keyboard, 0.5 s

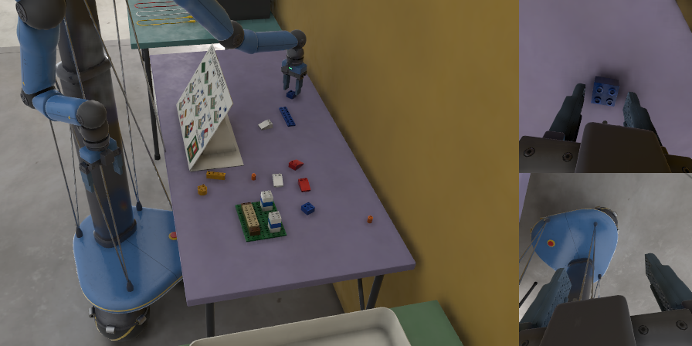R -411 1040 1178, 0 100 0, -62 0 -79, 94. L 184 1171 1924, 0 100 0, 79 0 -62, 49. Base. Camera 1969, 3 65 76, 100 -4 0

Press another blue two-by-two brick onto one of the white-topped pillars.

L> a1 f17
